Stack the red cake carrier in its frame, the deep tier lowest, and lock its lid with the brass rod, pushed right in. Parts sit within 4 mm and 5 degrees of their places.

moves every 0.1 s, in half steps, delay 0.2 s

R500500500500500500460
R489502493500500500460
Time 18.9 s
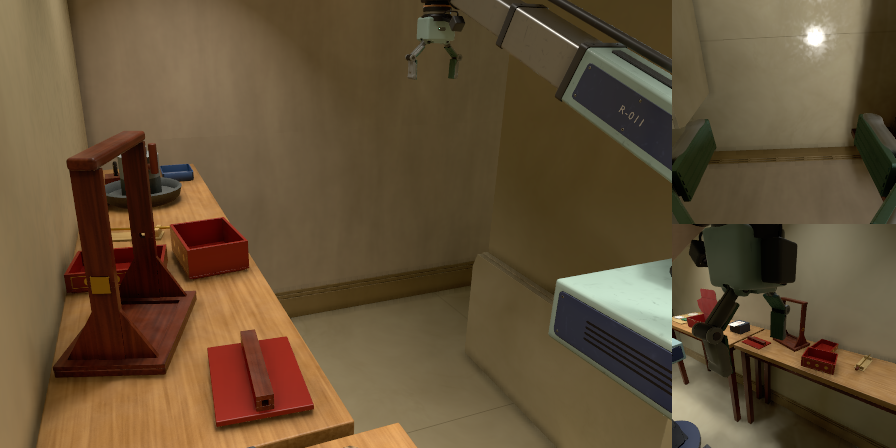C519 R556520573500600500407500462096e566473553

R469506484500498500460
R441512468
R413518455
R393522441500496500460
R380526435500496500469
R375528431500496500500
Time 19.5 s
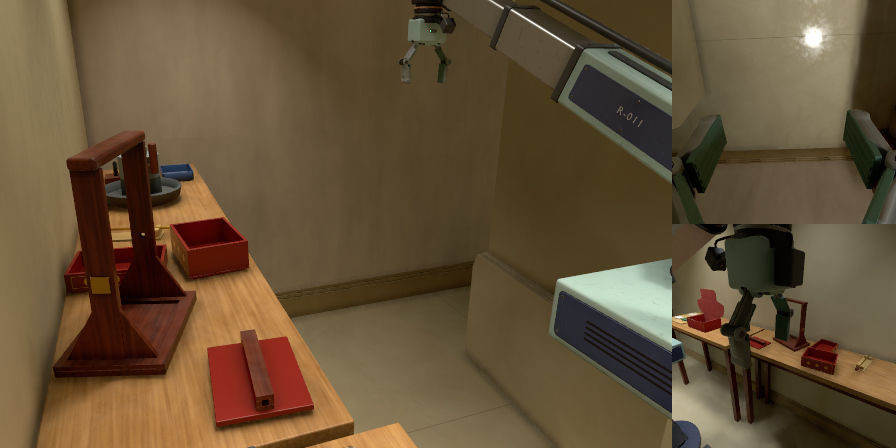C519 R549522570500600500408500462073e560475550

R374528432500496500500
R374526432498496501500
R374526432499496503500
R374526432499496503500
R373528430501496502500
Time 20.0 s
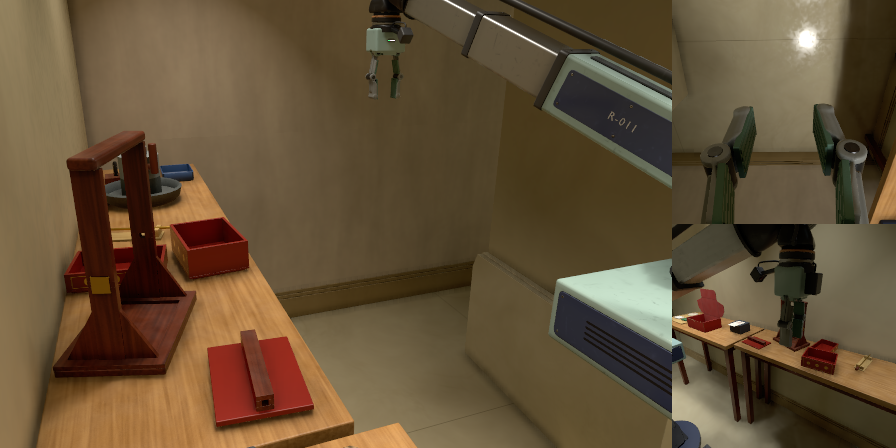C519 R524527556501600500409501459043e538479538

R373526430500496500500
R373526430500496500500
R374528432498496501500
R374530432498494501500
R374534432
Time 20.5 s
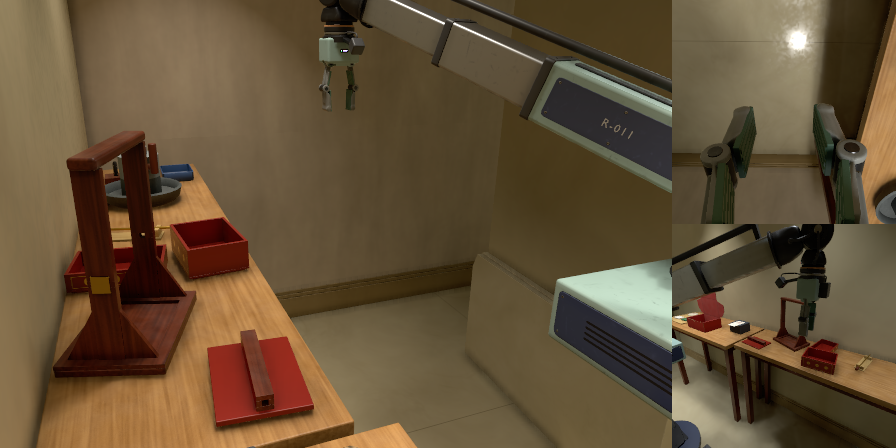C519 R499532543501600500410501457043e516484527

R375538431
R379546433501496502500
R383556436
R388568440501496502500
R394580443498496501500
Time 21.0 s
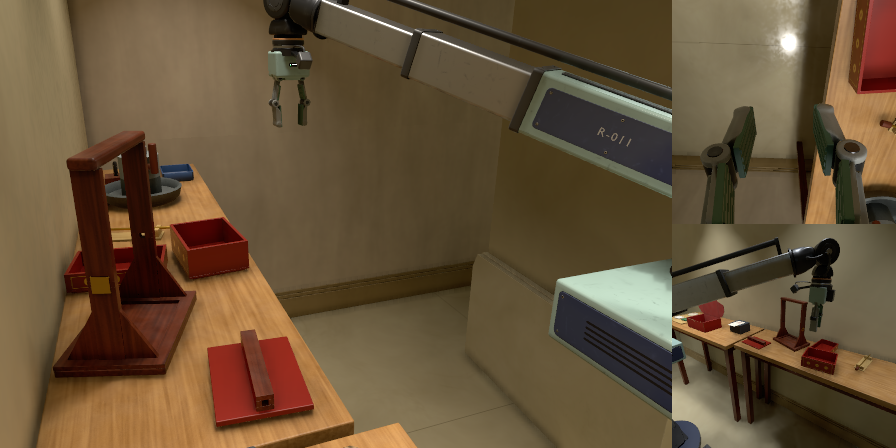C519 R474539529501600500411501454043e493489516

R405596448498496501500
R419608456
R436618464
R454624474500498500500
R471612483
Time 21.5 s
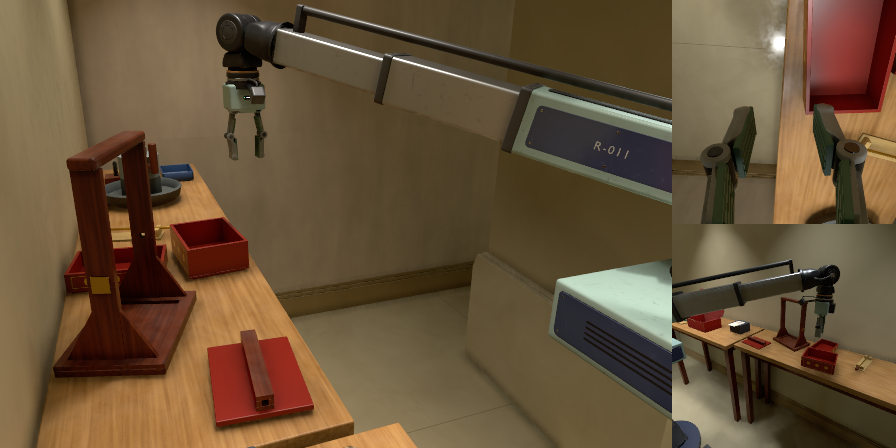C519 R454555518500600500412500452043e475504506

R483592492
R493562497
hold
hold
hold
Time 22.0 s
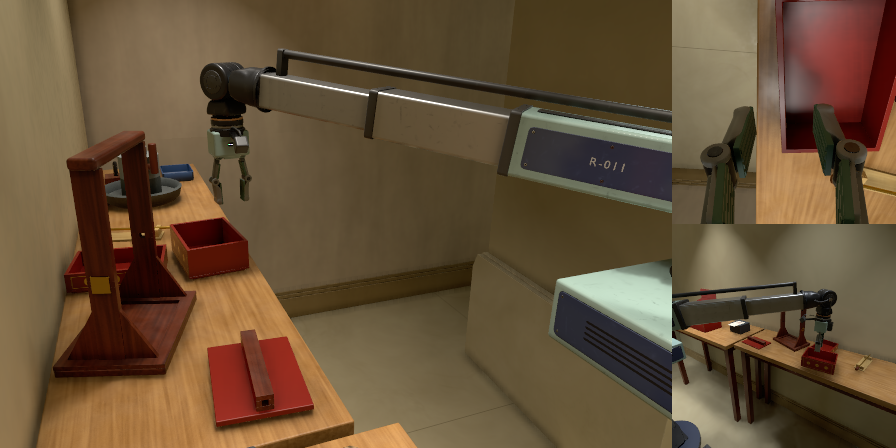C519 R447576515500600500413500451043e469522503

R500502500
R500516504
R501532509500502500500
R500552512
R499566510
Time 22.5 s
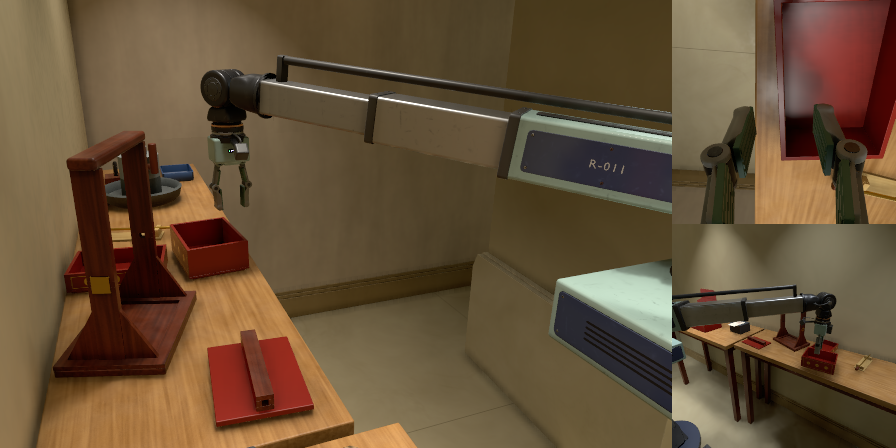C519 R447579515500600500413500451043e469524503

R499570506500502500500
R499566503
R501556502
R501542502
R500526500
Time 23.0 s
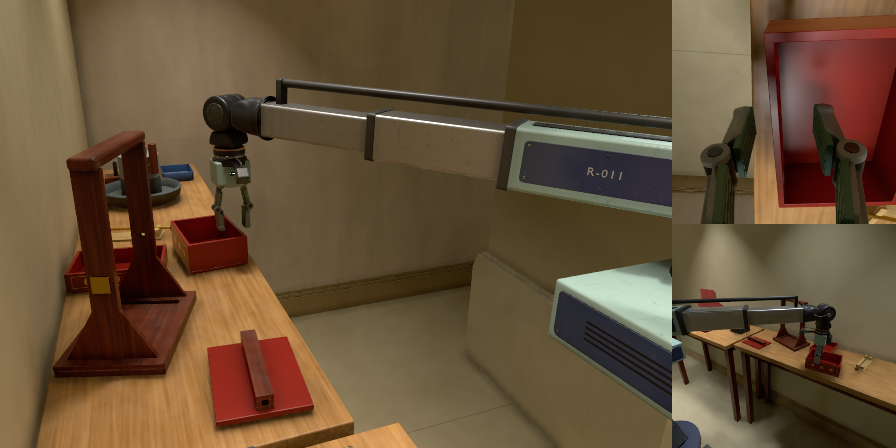C519 R447591516500600500412500452043e469534505

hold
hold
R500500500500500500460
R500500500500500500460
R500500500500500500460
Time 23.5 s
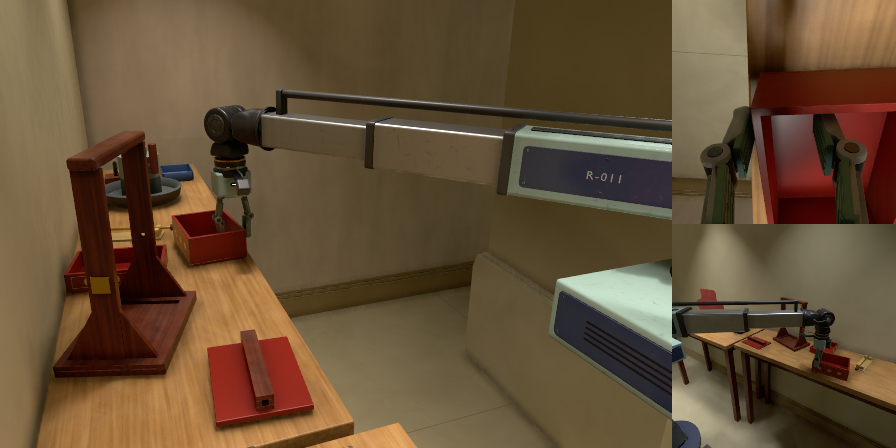C519 R447596516500600500412500452043e469539505

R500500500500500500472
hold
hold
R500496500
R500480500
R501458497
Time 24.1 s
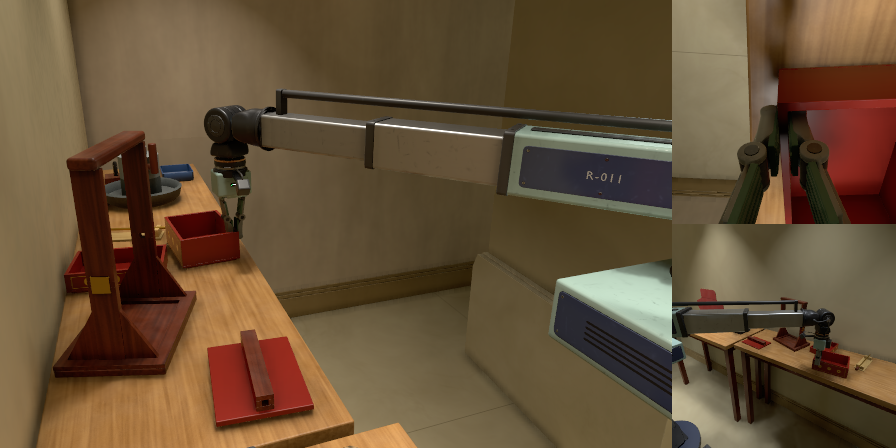C519 R447596516500600500412500452005e469539505

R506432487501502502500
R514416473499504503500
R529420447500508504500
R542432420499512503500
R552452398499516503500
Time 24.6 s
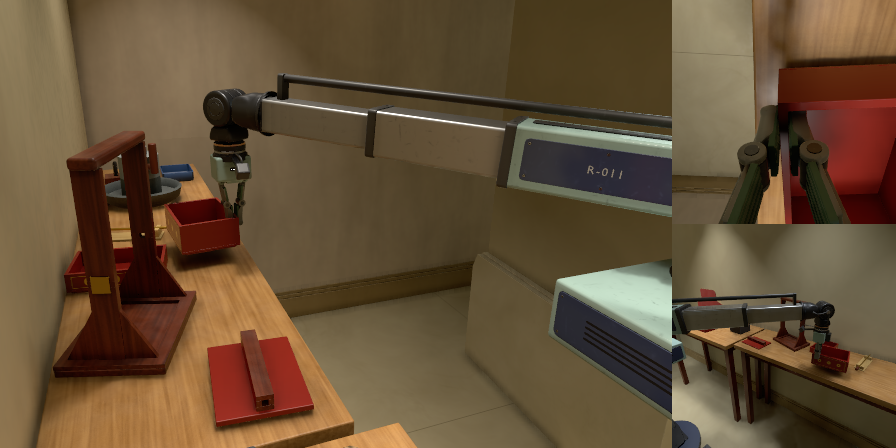C519 R448586514500600500412500453005e470532503

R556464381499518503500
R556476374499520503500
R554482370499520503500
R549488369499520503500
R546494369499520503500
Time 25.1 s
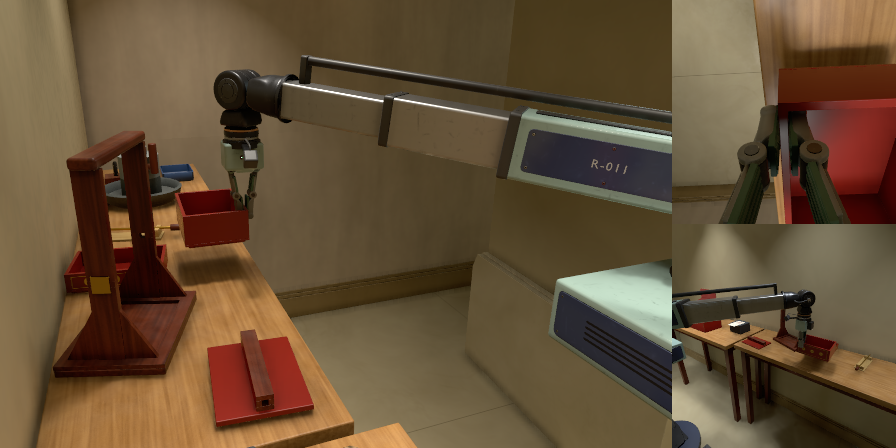C519 R458577493499600500407499464005e480523486

R542502366499520503500
R539506365499520503500
R534512364499520503500
R529516365499520503500
R525520369499520503500
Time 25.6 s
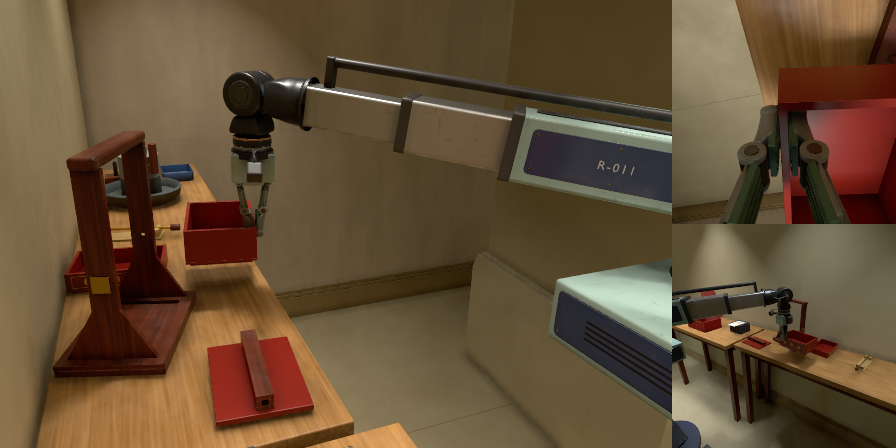C519 R467577467498600500403498477005e491523462

R521524377499518503500
R515522399498516501500
R512516424498512501500
R507508454
hold
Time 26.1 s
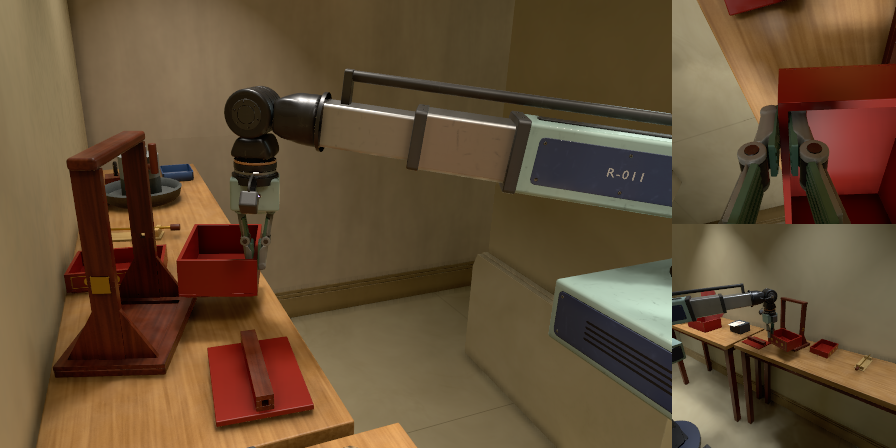C519 R472581442497600500401497490005e498527440

hold
R500500500
R501500502501500502500
hold
R500498500
R500498496
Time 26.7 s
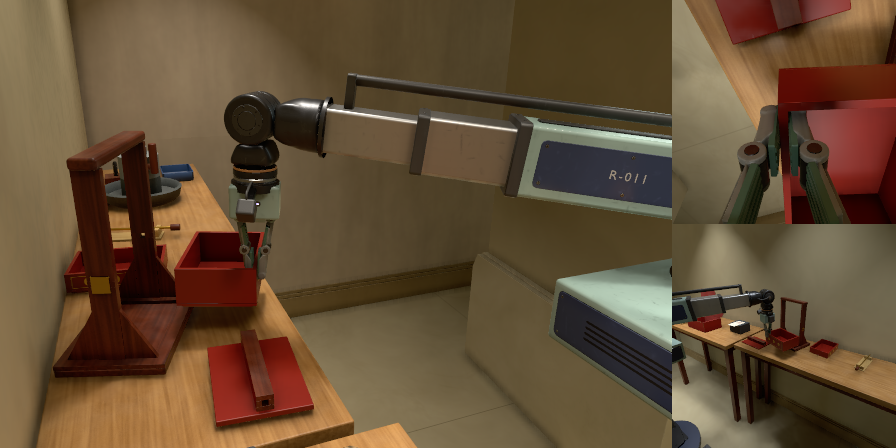C519 R472582438497600499400497492005e499528435

R500500488
R500500481
R500502477
R500500481
hold
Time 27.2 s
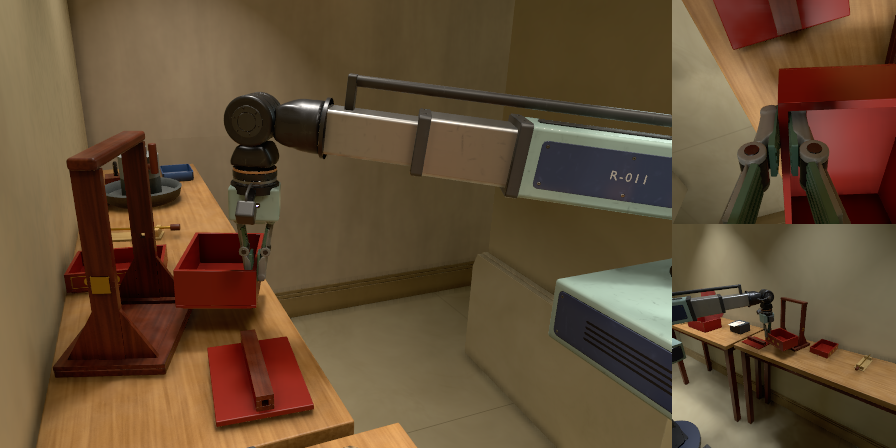C519 R472582436496600499400496492005e499528434

hold
R501498497
hold
hold
R501502490503500501500
R500504481506500501500
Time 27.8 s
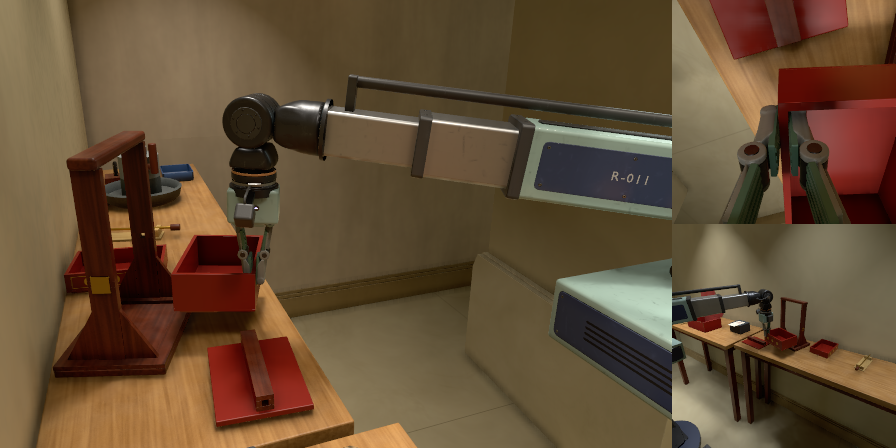C519 R472583434496600499400496492005e499528432

R500504481
R502500487
hold
hold
hold
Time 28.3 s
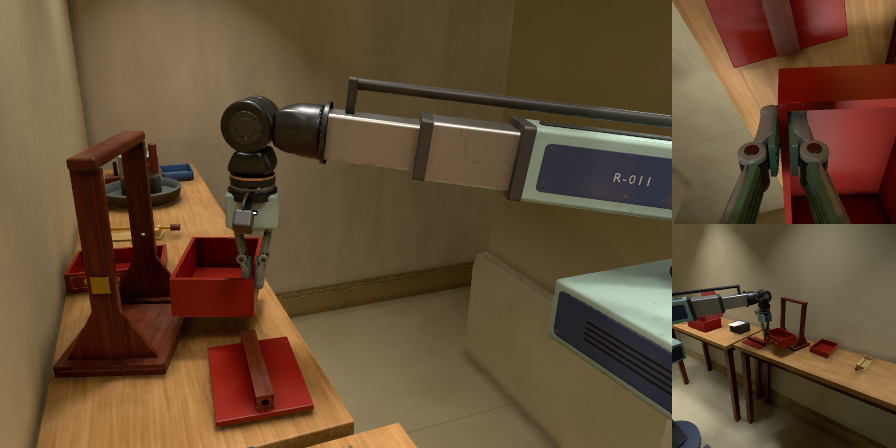C519 R472583432496600502400496492005e499529429

hold
R501498486
R503496470500500500500
R504494460499498498500
R504494460497498499500
R502496473
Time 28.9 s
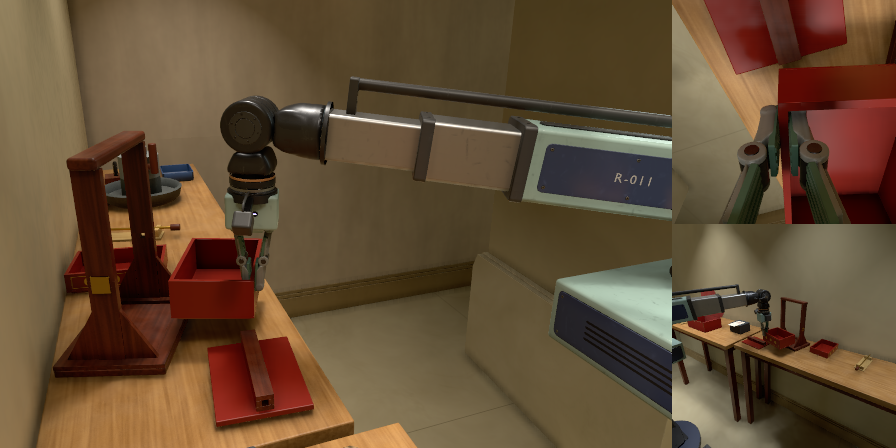C519 R473583429497600501400497492005e499529427

hold
R501498494
hold
hold
R478504499
R456510497
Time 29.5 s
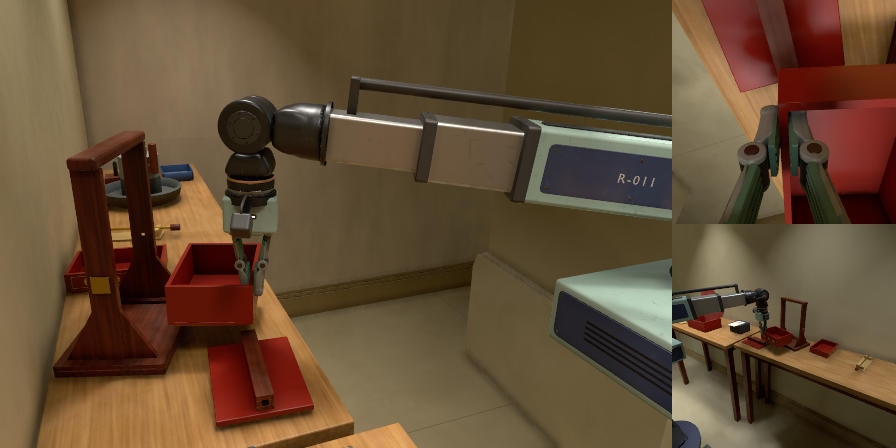C519 R473583425497600500400497491005e500528424

R429516495
R416520493
R409520493
R409518493
R411514493
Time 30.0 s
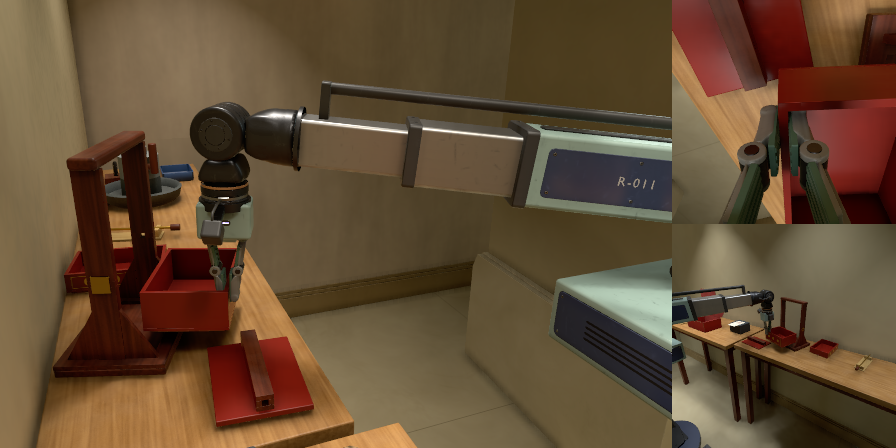C519 R463585424497600500400497491005e491530423

R414512494
R419512494
R424512495
R446516496
R467518497
